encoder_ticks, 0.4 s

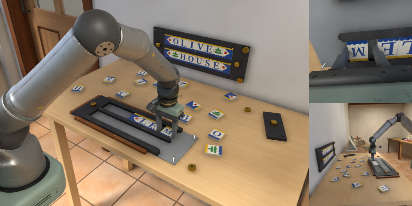R joints 61 42 45 107 -40 48 4, 483 -230 880, 0 0 -100, -1 100 0, 56. Torso joints 510. Base. Camera -205 -672 1512, 69 50 -53, 59 -81 0
2746,2530,2561,3266,1594,2591,2094,56,510,0,0,2048

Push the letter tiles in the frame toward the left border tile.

2755,2492,2613,3244,1633,2642,2084,56,511,0,0,2048
